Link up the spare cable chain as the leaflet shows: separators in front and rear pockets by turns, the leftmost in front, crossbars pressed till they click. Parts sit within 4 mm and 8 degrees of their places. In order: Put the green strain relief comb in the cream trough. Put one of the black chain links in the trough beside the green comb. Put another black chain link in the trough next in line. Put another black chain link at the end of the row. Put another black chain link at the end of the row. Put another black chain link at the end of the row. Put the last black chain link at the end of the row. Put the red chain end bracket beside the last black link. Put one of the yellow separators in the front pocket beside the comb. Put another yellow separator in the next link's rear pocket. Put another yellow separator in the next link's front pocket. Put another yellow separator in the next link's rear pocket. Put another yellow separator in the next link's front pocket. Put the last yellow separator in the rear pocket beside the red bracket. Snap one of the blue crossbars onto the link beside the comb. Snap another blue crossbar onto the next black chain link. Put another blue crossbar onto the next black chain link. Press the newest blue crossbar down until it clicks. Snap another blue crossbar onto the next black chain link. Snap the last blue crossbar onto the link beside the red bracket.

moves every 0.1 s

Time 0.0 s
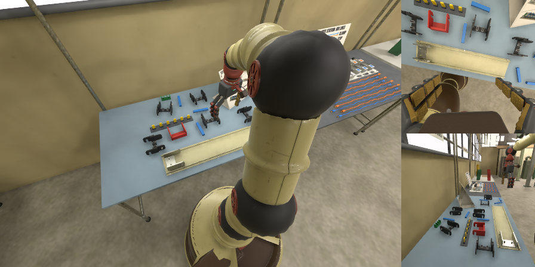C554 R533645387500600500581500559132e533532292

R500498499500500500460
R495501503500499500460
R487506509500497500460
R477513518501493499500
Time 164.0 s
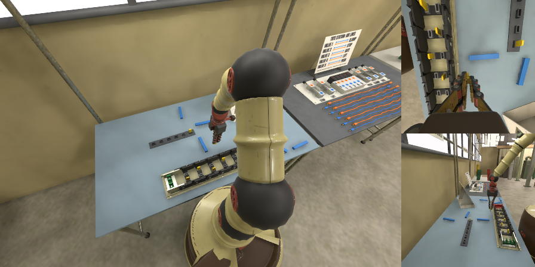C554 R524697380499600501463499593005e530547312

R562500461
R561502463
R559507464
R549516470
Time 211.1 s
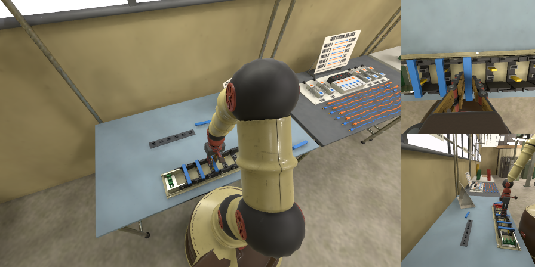C553 R520706349500600500593500537019e528545300

hold
hold
hold
hold
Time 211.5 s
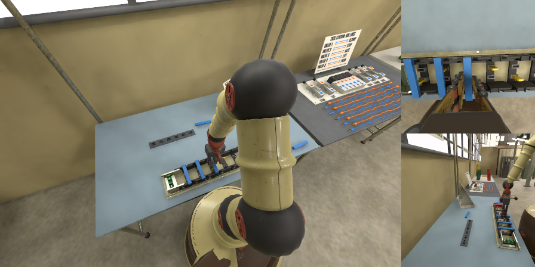C554 R520707348500600500593500537019e528545300

hold
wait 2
R500499499
R500500499
R501502498499501500500
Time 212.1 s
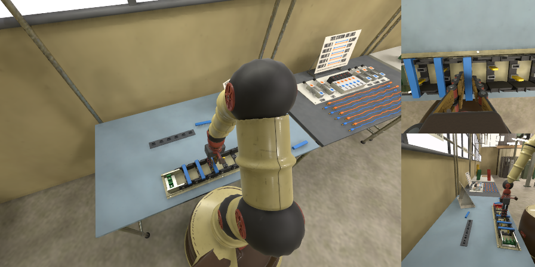C554 R520707348500600500593500537019e528545301

R501504499
R501505499
R500505499
R500504499
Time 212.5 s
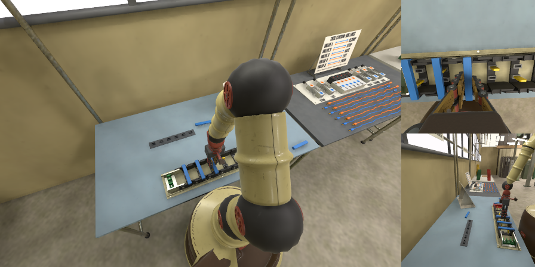C554 R520709348500600499593500536019e528546303

R500504499
R501505499
R501506499
R501508499
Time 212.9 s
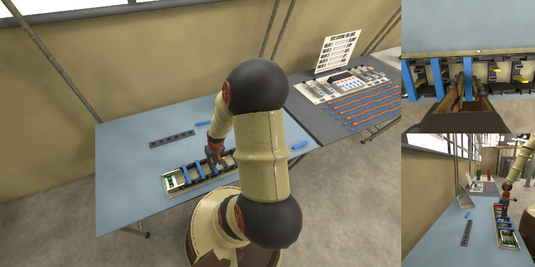C554 R520711349500600498593500536019e528547305

R501508499
hold
hold
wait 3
R501504499
